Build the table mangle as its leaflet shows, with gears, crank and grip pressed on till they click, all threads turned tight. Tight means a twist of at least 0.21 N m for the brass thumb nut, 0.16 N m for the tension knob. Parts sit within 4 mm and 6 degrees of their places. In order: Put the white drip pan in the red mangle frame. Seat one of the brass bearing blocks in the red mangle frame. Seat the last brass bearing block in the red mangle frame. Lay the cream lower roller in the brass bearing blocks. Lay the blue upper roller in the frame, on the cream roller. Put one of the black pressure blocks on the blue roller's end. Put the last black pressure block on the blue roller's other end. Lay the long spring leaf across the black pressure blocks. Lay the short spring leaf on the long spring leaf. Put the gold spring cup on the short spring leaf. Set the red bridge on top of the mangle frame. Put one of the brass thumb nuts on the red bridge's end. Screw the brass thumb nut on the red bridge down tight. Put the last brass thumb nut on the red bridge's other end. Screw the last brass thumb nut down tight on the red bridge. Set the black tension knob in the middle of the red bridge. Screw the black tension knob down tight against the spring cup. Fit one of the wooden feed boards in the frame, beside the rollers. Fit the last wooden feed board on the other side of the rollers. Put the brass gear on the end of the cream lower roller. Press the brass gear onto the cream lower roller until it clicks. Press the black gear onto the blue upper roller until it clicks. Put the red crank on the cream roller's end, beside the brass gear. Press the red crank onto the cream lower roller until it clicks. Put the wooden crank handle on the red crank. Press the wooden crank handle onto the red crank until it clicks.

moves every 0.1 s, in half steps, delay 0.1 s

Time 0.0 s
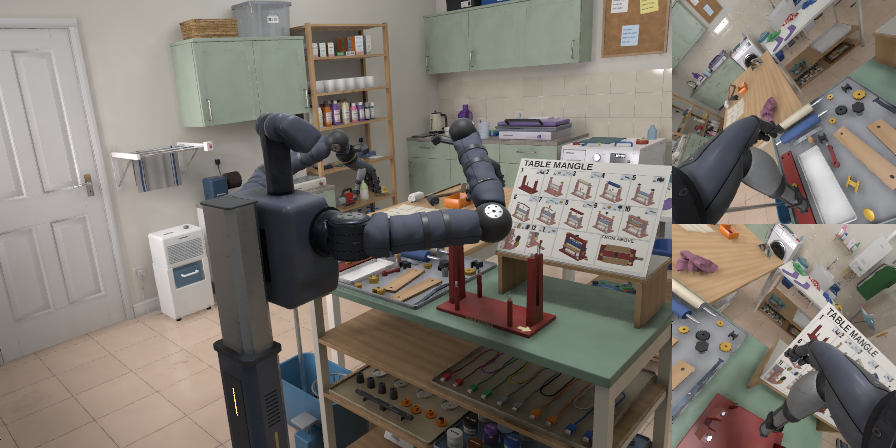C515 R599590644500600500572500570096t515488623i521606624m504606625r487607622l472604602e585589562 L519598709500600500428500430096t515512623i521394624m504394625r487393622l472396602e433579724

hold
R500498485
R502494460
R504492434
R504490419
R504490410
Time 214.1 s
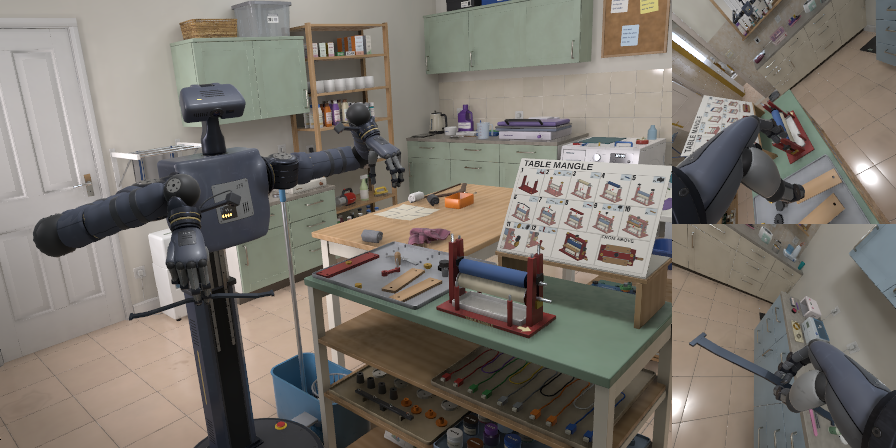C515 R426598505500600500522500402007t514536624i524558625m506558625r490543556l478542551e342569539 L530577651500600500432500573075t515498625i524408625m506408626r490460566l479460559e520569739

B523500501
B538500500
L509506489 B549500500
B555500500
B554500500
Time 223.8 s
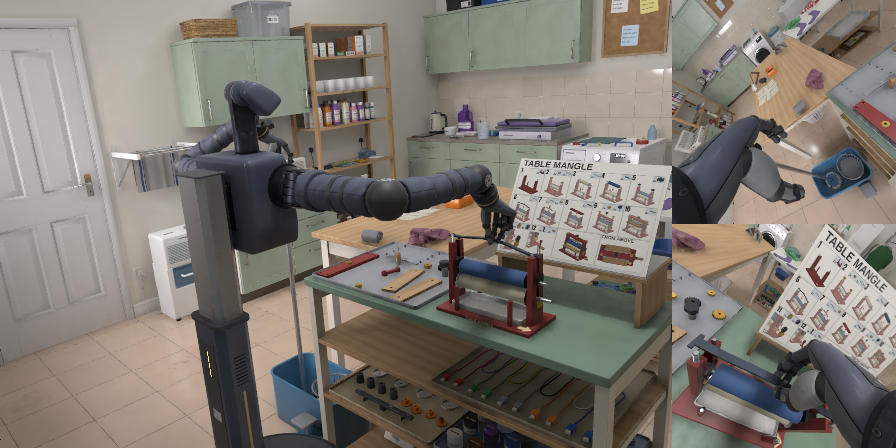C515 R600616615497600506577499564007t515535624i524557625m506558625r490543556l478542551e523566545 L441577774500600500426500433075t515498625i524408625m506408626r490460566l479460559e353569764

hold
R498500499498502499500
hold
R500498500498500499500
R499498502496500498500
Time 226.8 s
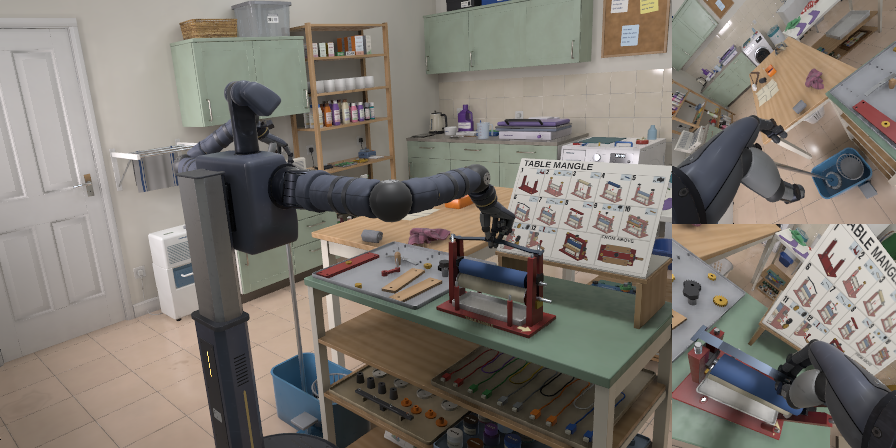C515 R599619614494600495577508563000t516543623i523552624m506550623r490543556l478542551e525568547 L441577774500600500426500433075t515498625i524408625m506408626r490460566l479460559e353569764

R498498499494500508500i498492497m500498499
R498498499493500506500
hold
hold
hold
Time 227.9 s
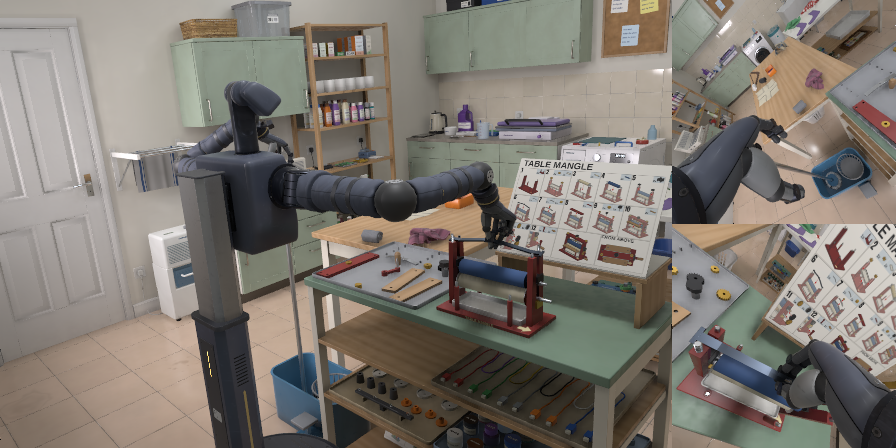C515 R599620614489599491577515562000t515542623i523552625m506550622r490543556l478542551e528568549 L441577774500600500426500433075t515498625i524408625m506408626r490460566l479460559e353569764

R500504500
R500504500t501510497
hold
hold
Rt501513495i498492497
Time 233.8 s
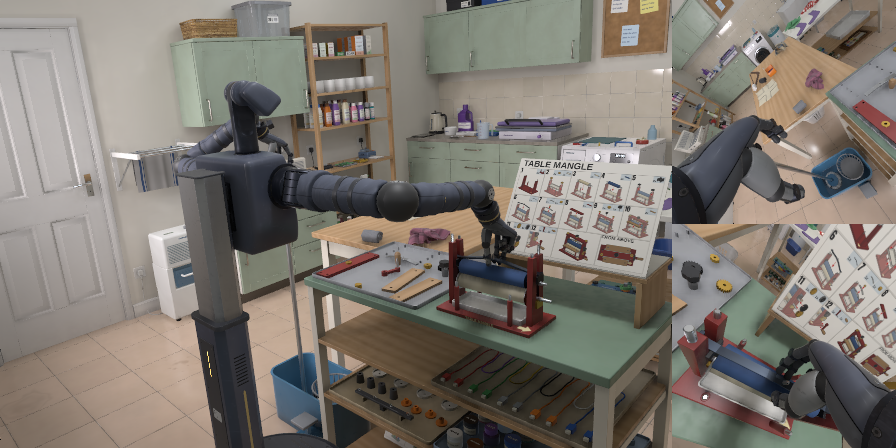C515 R600632615489599491577514562025t515527624i524567625m506566625r490540562l478540555e529569550 L441577774500600500426500433075t515498625i524408625m506408626r490460566l479460559e353569764

Rl500500502
Rr500500502
Rr500500502l501500502
hold
Rr500500501
Rl500500501
hold
R500496500
R500476500
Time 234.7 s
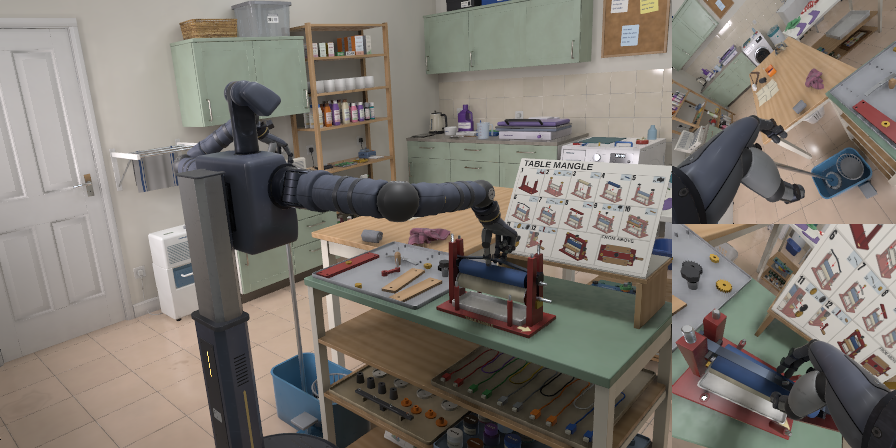C515 R600632615489599491577515562028t515525624i523568625m506569625r490540566l478539559e530569551 L441577774500600500426500433075t515498625i524408625m506408626r490460566l479460559e353569764

R501456503t500499500i500501500
R502444505
R503446512
R501462544502498501500
R495480576503498499500
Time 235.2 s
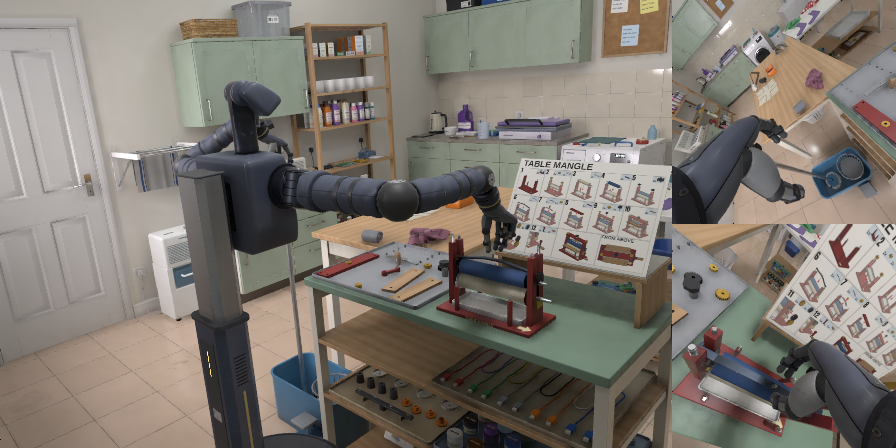C515 R601621616489599491577514562030t515524624i523569625m506569625r490540566l478539559e530569551 L441577774500600500426500433075t515498625i524408625m506408626r490460566l479460559e353569764

R489498597501498498500
R483508606501498498500
R477514605502498496500
R474516602e540508550
R471518598501498498500
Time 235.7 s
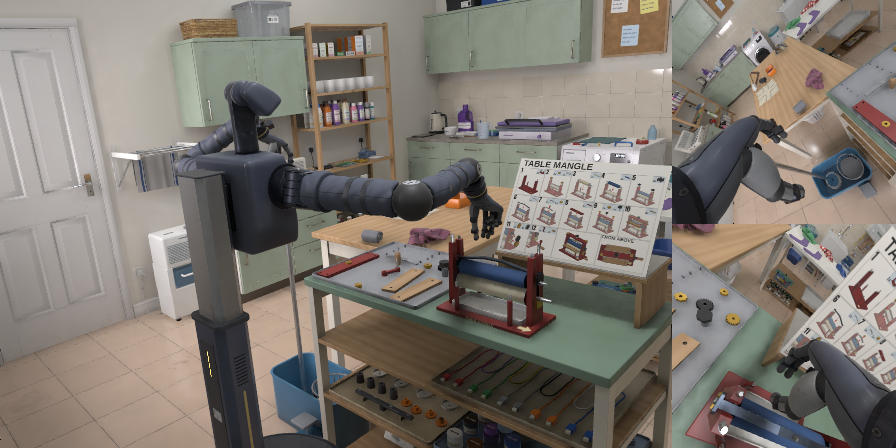C515 R597621641491599492576512564030t515524624i523569625m506569625r490540566l478539559e540572562 L441577774500600500426500433075t515498625i524408625m506408626r490460566l479460559e353569764

R468518600502498496500
R464524598
R463524597503500499500
R461524596503498497500
R459522596
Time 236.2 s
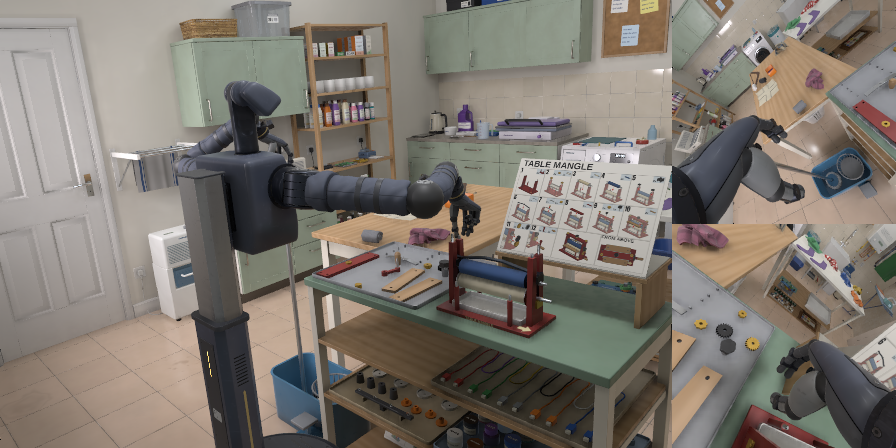C515 R588626668492599493575510565030t515524624i523569625m506569625r490540566l478539559e549576578 L441577774500600500426500433075t515498625i524408625m506408626r490460566l479460559e353569764

R455524594e523514573
R455524594501500498500e520512576
R453524593503498497500
R452526591503498497500
R451526590
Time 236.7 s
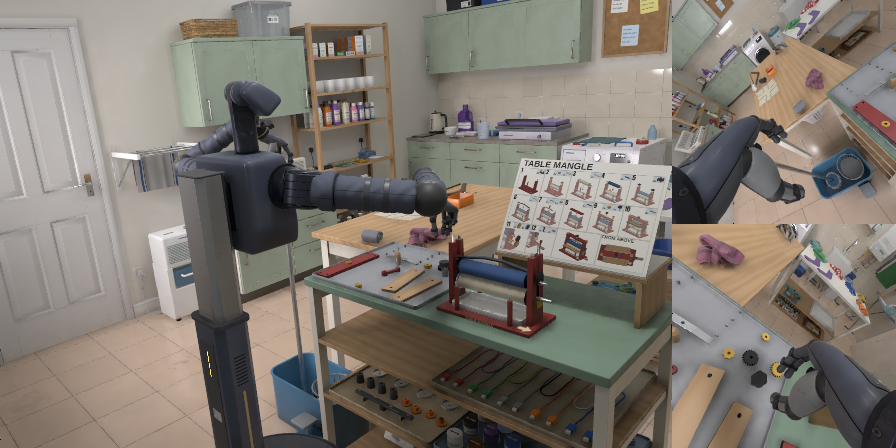C515 R576633694495600495575508566030t515524624i523569625m506569625r490540566l478539559e555581599 L441577774500600500426500433075t515498625i524408625m506408626r490460566l479460559e353569764

R451524590502500496500
R449526589e496518585
R447528588503498497500e491516587
R447528588e484518587
R446530586503498497500e479522585
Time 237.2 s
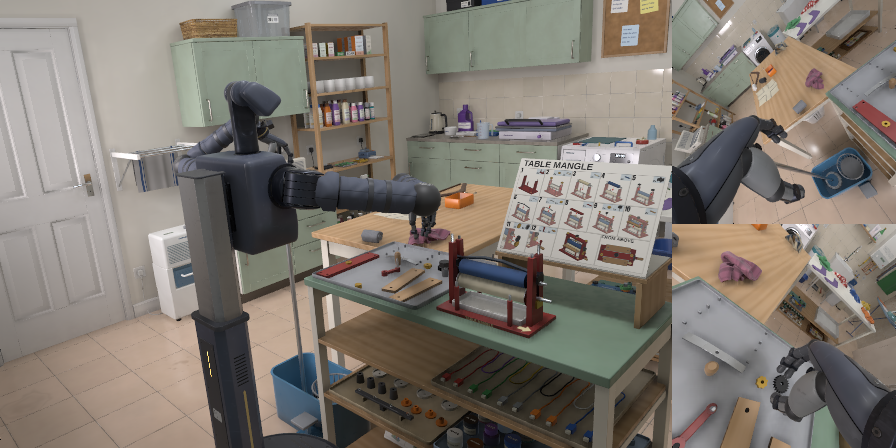C515 R562640718497600496574505567030t515524624i523569625m506569625r490540566l478539559e554586622 L441577774500600500426500433075t515498625i524408625m506408626r490460566l479460559e353569764

R447534584e473522582
R450538581503500497500
R457538569503500497500
R467542551503498497500
R479546534
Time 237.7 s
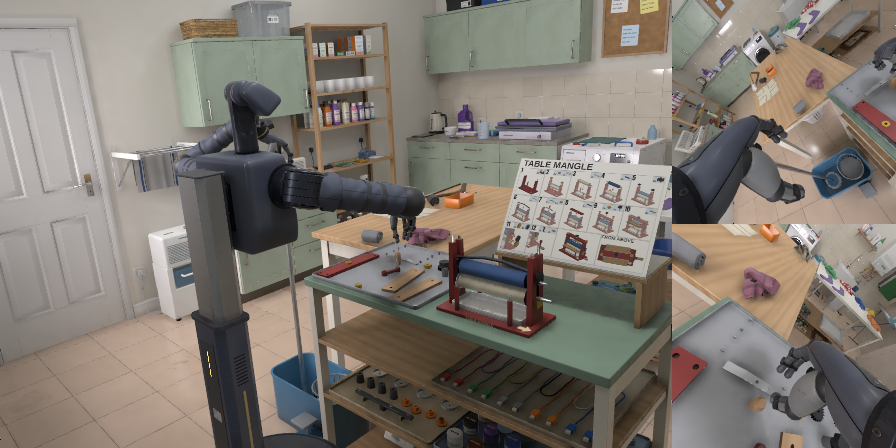C515 R549650740499600498574502567030t515524624i523569625m506569625r490540566l478539559e546593644 L441577774500600500426500433075t515498625i524408625m506408626r490460566l479460559e353569764

R487546520503500499500
R494528508
R497510501
hold
hold
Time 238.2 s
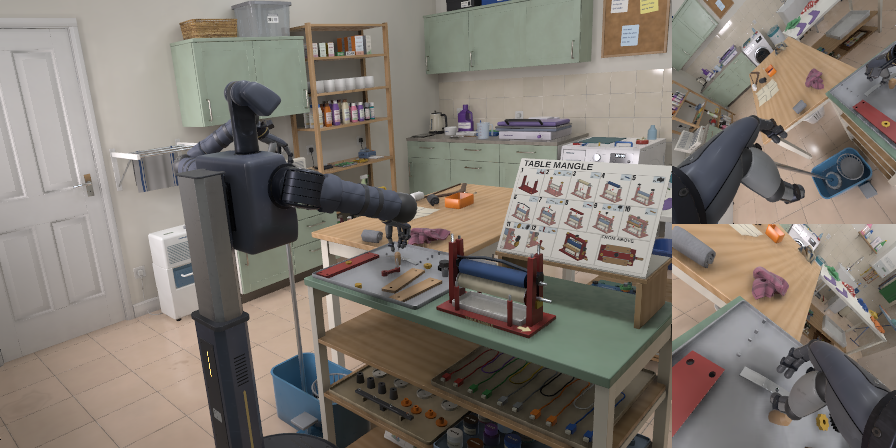C515 R545658745499600500574501568030t515524624i523569625m506569625r490540566l478539559e542598649 L441577774500600500426500433075t515498625i524408625m506408626r490460566l479460559e353569764

hold
hold
R506518502
R507534505
R503540503e491512507
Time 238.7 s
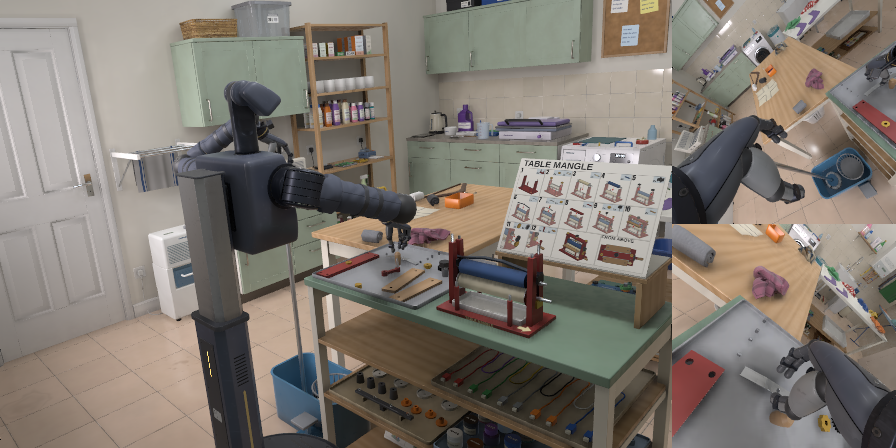C515 R546661745500600500573501568030t515524624i523569625m506569625r490540566l478539559e541598649 L441577774500600500426500433075t515498625i524408625m506408626r490460566l479460559e353569764

R502536501
R503530499501500498500
R500520500
R498510499
R498504499
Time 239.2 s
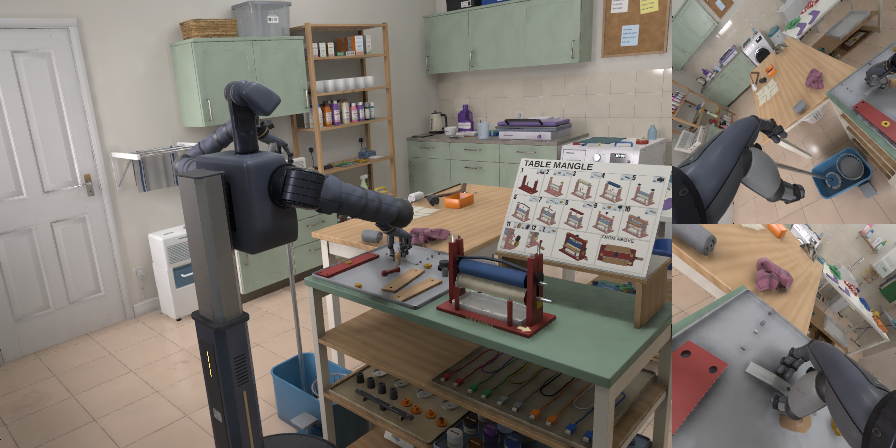C515 R546669746500600500573500568030t515524624i523569625m506569625r490540566l478539559e539602650 L441577774500600500426500433075t515498625i524408625m506408626r490460566l479460559e353569764

hold
Rt500503500i500496500m500497500
Rt500504500i500495500m500496500
Ri500495500
Rt500503500i500495500m500496500
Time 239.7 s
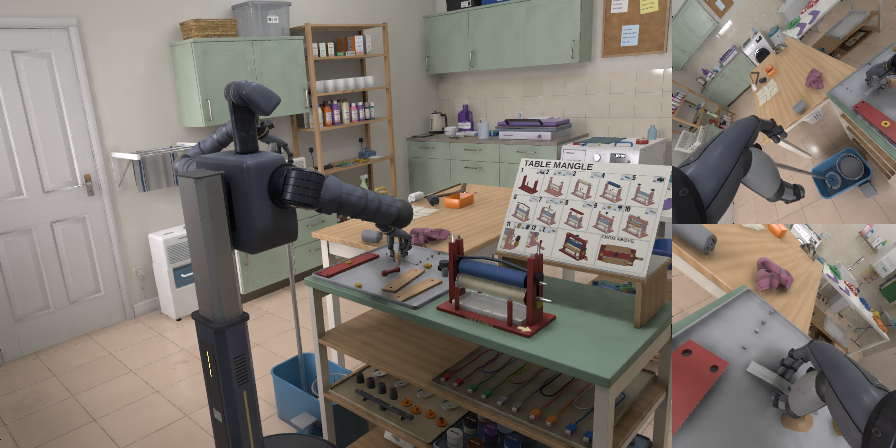C515 R546669746500600500573500568023t515527624i523565625m506566625r490540566l478539559e539602650 L441577774500600500426500433075t515498625i524408625m506408626r490460566l479460559e353569764

Rt500503500i500495500m500496500
Rt500503500i500495500m500496500
Rt500503501i500495500m500496501
Rt500499500i500500499m500496500
Rt500501500i500498500m501500500
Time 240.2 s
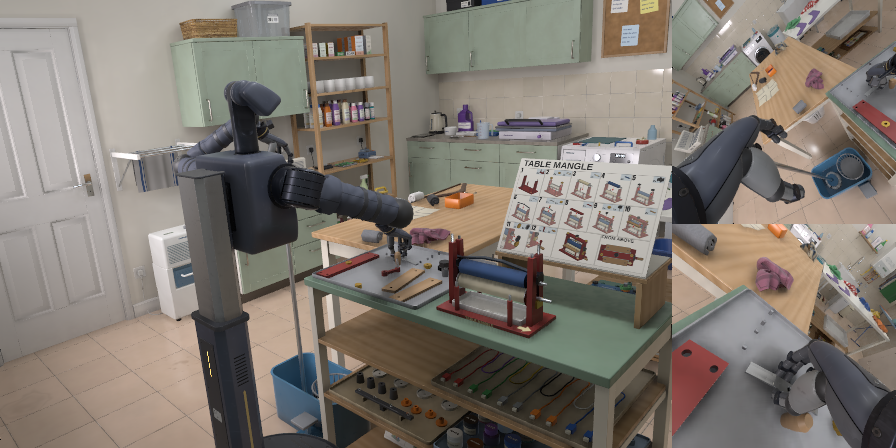C515 R546669746500600500573500568016t515529625i524560626m506561626r490540566l478539559e539602650 L441577774500600500426500433075t515498625i524408625m506408626r490460566l479460559e353569764

Rt500507498i499496499m500499499
Rt501513497i499493499m500496498r500500497l501500497
Rt501516495i499492497m499494497
Rr500500497
Rt502515496i499491497m500493498r500500497l501501498
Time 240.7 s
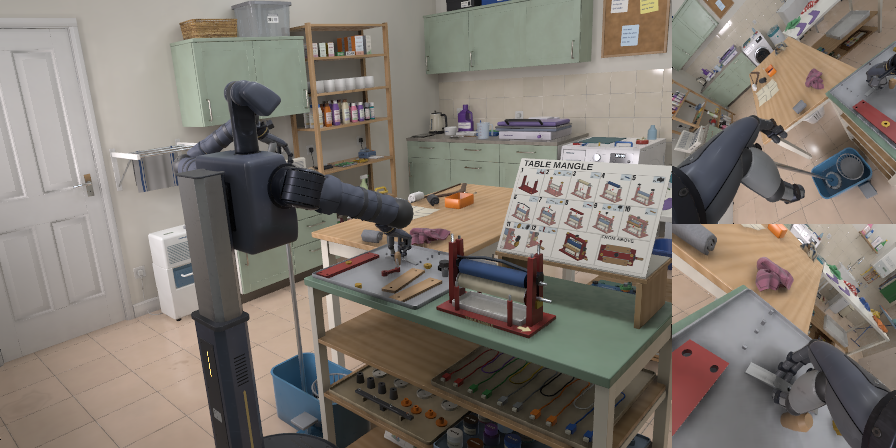C515 R546669746500600500573500568013t515531624i524559626m506560625r490540563l479539557e539602650 L441577774500600500426500433075t515498625i524408625m506408626r490460566l479460559e353569764

Rl501501498
Rr500500497l500500498
Rm499494497r500501497l500500498
R500498500
R500486500r500501497l500501498
R500470500
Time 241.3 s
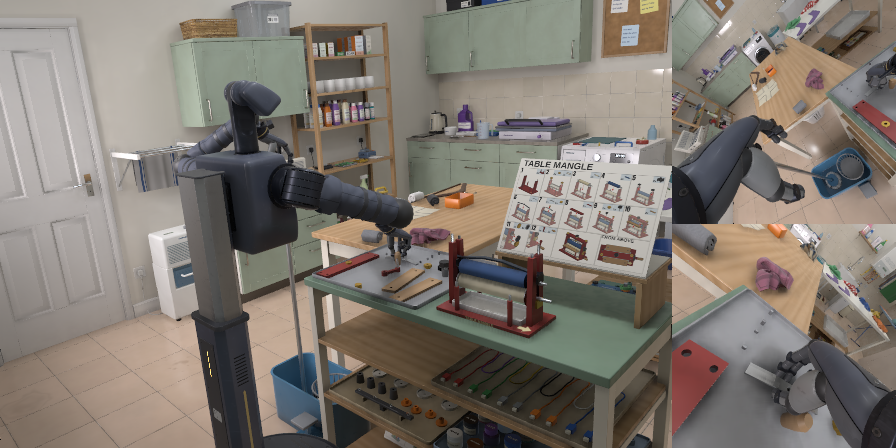C515 R546669746500600500573500568013t515531625i525559626m506559625r490541559l479540554e539602650 L441577774500600500426500433075t515498625i524408625m506408626r490460566l479460559e353569764

R500448500
R502432494r500501499l500501499
R516428472e530462470
R531434444e541460446
R541444424r500501499l500500499e542468422
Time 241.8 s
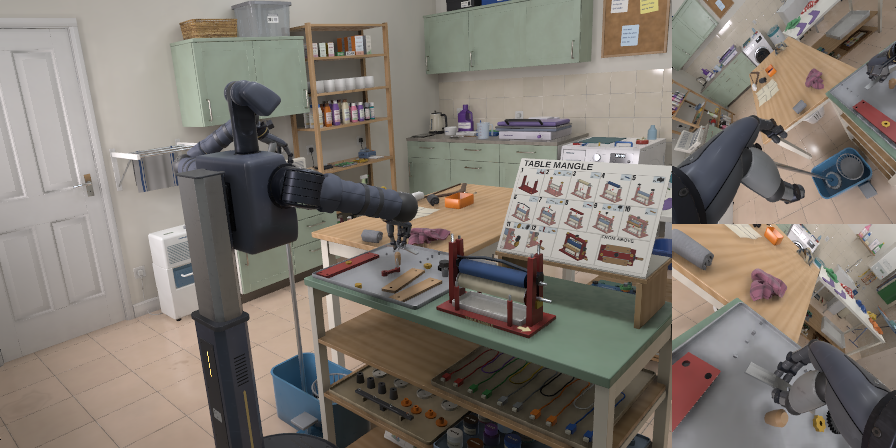C515 R547655744500600500573499568013t515531625i525558626m506559625r490542557l478542552e543596647 L441577774500600500426500433075t515498625i524408625m506408626r490460566l479460559e353569764

R545452415e537474414
R547458411499502502500e532472409
R549458412
R547460411
R547462411
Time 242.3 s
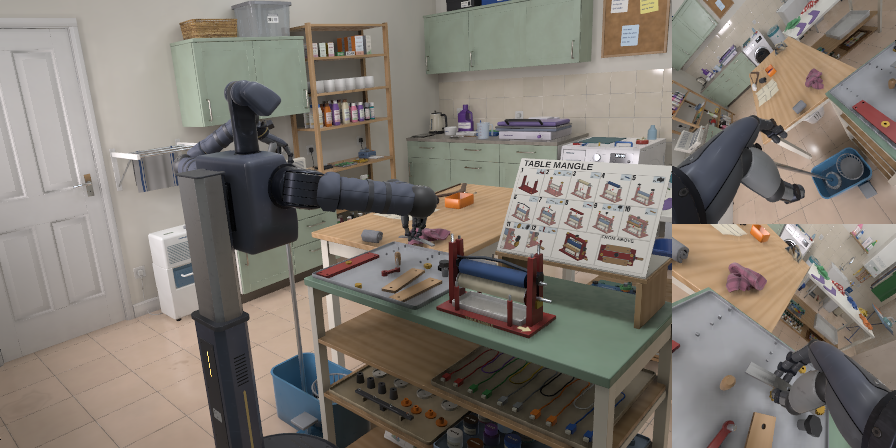C515 R560642721500600501574499567013t515531625i525558626m506559625r490543556l478542551e553588624 L441577774500600500426500433075t515498625i524408625m506408626r490460566l479460559e353569764

R548462409499500502500
R548462409e501470407
R546462409e495470411
R545462410499500502500e489474410
R545462410e483472412
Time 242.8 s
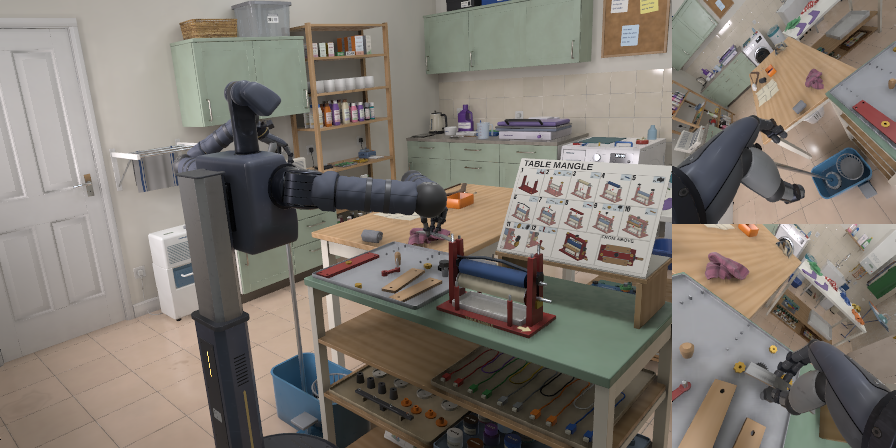C515 R572632697499600500574500567013t515531625i525558626m506559625r490543556l478542551e555581599 L441577774500600500426500433075t515498625i524408625m506408626r490460566l479460559e353569764

R544464408
R542466407
R540464406
R538464405
R537466405499500502500
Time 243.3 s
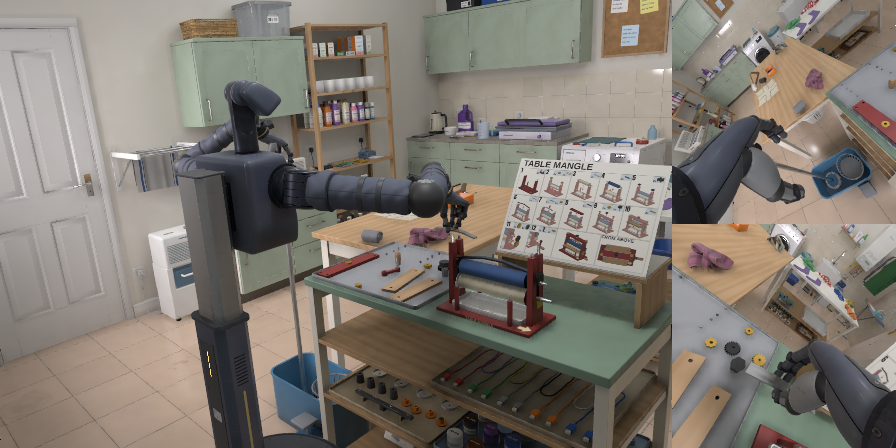C515 R584622672499600501574500567013t515531625i525558626m506559625r490543556l478542551e548575577 L441577774500600500426500433075t515498625i524408625m506408626r490460566l479460559e353569764

R535468404
R534472401
R530476400
R526480398
R521486400
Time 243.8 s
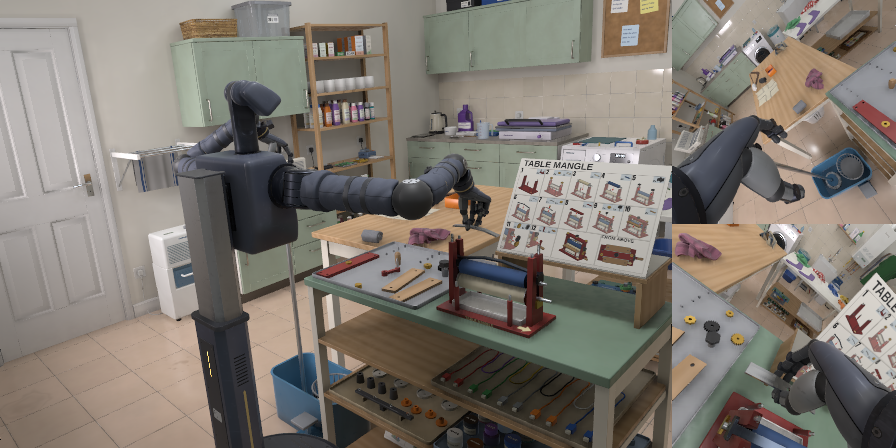C515 R594614646498600500574501567013t515531625i525558626m506559625r490543556l478542551e538571559 L441577774500600500426500433075t515498625i524408625m506408626r490460566l479460559e353569764

R515496404
R510510415498500499500
R505522433499500497500t502516495i497491496
R502536455
R498542473
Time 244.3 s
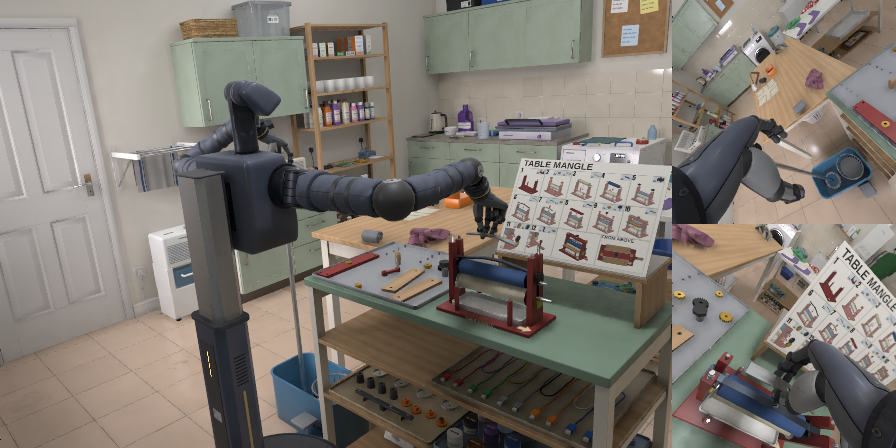C515 R598615622499600500574501567013t515531625i524558626m506559625r490543556l478542551e526567548 L441577774500600500426500433075t515498625i524408625m506408626r490460566l479460559e353569764

R498530488
hold
R500500500
hold
R498500499499500497500
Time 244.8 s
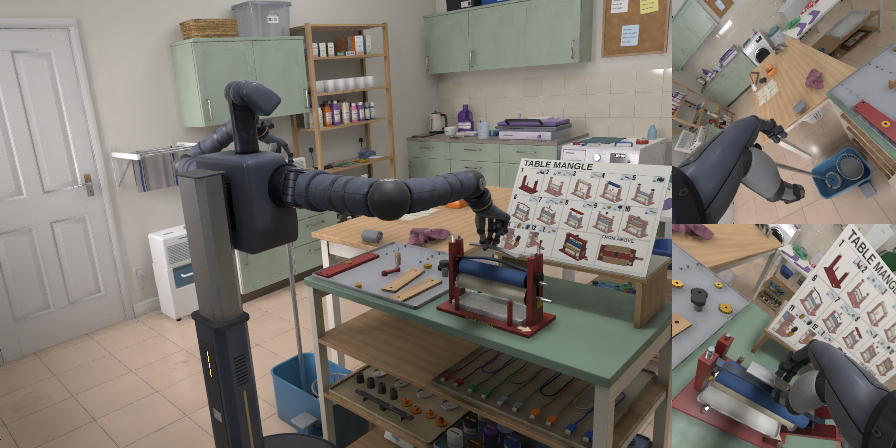C515 R598621619499600500574500567013t515531624i523559625m506559625r490543556l478542551e524567546 L441577774500600500426500433075t515498625i524408625m506408626r490460566l479460559e353569764

R498500499497500492500e496506494
R496502500497500488500
R495500502497500486500
R494500499497502486500
R496500500498502490500
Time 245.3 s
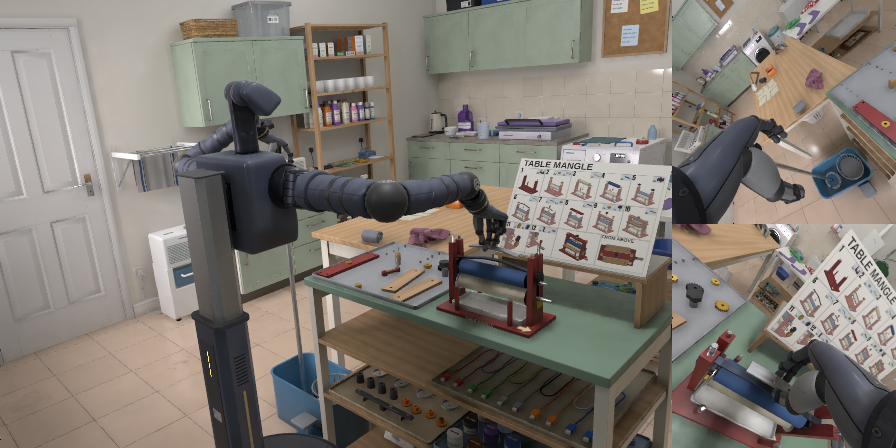C515 R598622619507600498574496567013t515531624i523559625m506559625r490543556l478542551e522567545 L441577774500600500426500433075t515498625i524408625m506408626r490460566l479460559e353569764

hold
hold
hold
R500500500
R500504500501498498500
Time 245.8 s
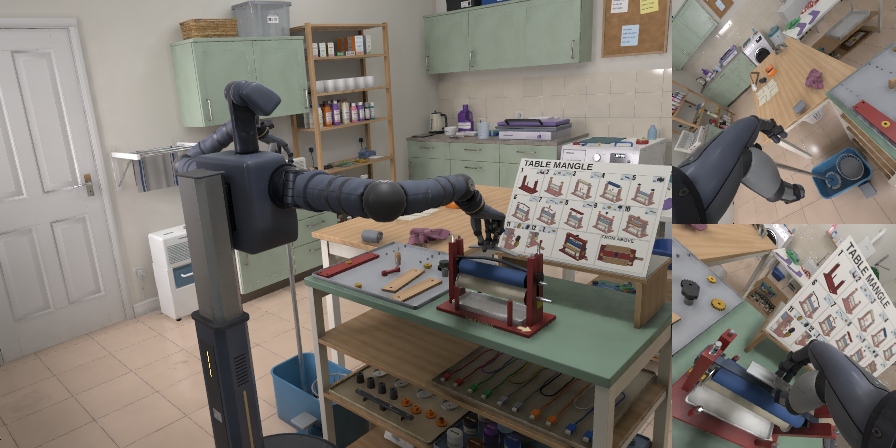C515 R597622619511599497574493567013t515531624i523559625m506559625r490543556l478542551e521567544 L441577774500600500426500433075t515498625i524408625m506408626r490460566l479460559e353569764

R500510500i499491498
R500512500
R500510500
R500510500
R500510500
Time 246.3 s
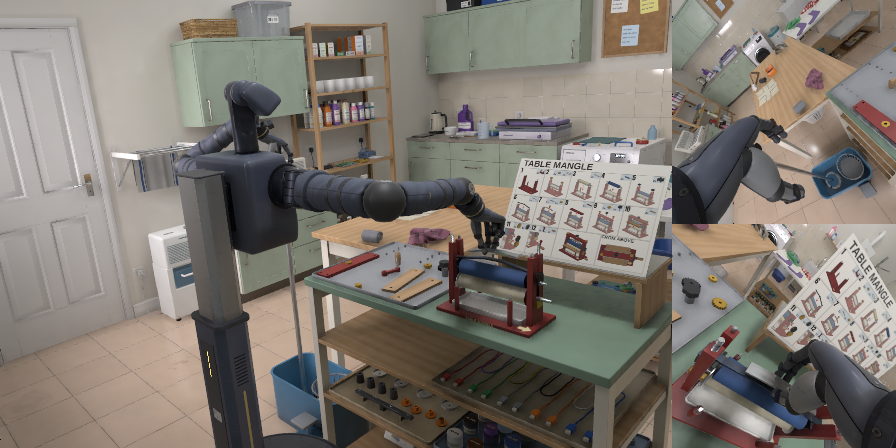C515 R598624619512599498574493567013t515531624i523559626m506559625r490543556l478542551e522567544 L441577774500600500426500433075t515498625i524408625m506408626r490460566l479460559e353569764

R500510500
R498510499
R498510499
R500510500
R500510500
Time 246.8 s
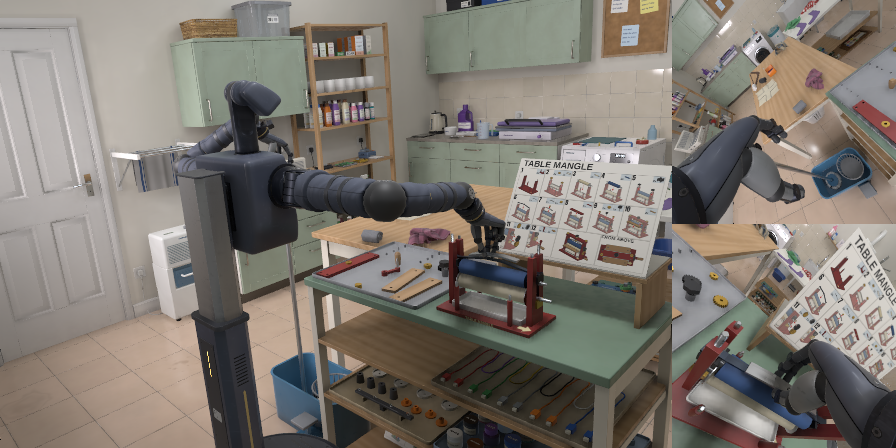C515 R597627618512599498574493567013t515531624i523559626m506559625r490543556l478542551e522567544 L441577774500600500426500433075t515498625i524408625m506408626r490460566l479460559e353569764

R500508500
hold
hold
hold
hold
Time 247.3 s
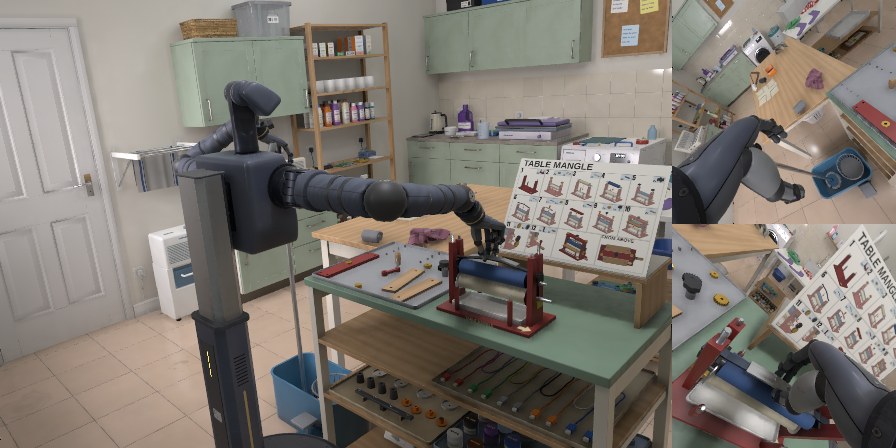C515 R598629619512599498574493567013t515531624i523559626m506559625r490543556l478542551e522567545 L441577774500600500426500433075t515498625i524408625m506408626r490460566l479460559e353569764

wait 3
R501502498t501508498i499495498m500497499
Rt499500500i500499500m500499500
Rt500498500i500502500m500502500
Rt500498500i500503500m500503500
Rt500497500i500504500m500504500
R500500500t500494500i500509500m500507500r500499502l500499501
Rt500497500r500497503l501498505
